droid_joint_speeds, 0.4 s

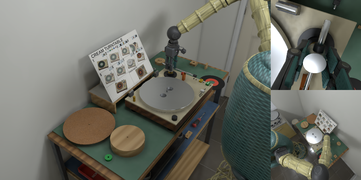R joints 137 43 23 112 -66 -53 42, 685 -337 166, 2 0 -100, -3 -100 0, 36. Torso joints 719. Base. Camera -1 925 1042, 49 -63 -60, -80 -61 -1

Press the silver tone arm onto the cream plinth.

[-0.02, -0.01, -0.01, 0.00, -0.02, 0.03, 0.01, 1.00, 0.000, 0.000, 0.000, 0.000]
